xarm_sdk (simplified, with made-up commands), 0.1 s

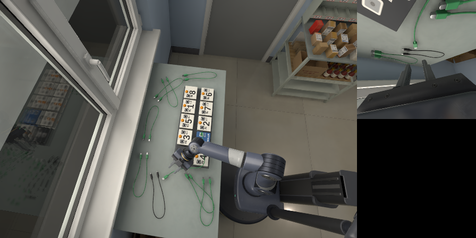R 607 15 900, 48 51 -72, -80 59 -12, 32. Base. Camera 552 127 1935, 6 -37 -93, -99 -16 -1
arm.set_servo_cartesian([606.8, 14.7, 900.3, -170.6, 43.4, -120.0])
arm.set_gripper_position(246)
base.move(0.0, 0.0, 0.0)

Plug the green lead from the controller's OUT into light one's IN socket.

arm.set_servo_cartesian([615.2, 28.0, 858.6, -178.4, 44.3, -131.9])
base.move(0.0, -0.1, 0.0)
